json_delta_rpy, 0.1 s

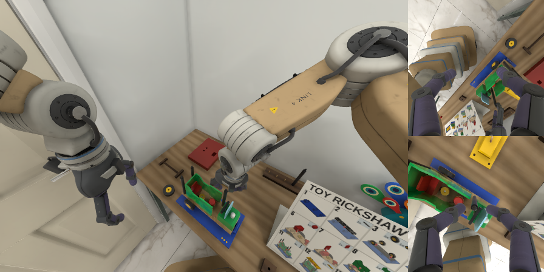R 331 -122 960, 21 -7 -97, -26 -96 1, 33, tips 0 -25 146, 0 24 146. L 270 152 1096, 0 -1 -100, 100 -8 0, 65, tips 0 42 146, 0 -40 147. Base. Head -7 41. Camera 103 -10 1413, 75 -9 -66, -12 -99 0

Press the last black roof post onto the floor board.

{"right": {"position": {"x": 2.3, "y": -13.8, "z": 12.4}, "rotation": {"roll": 0.0, "pitch": 0.2, "yaw": -0.2}}}
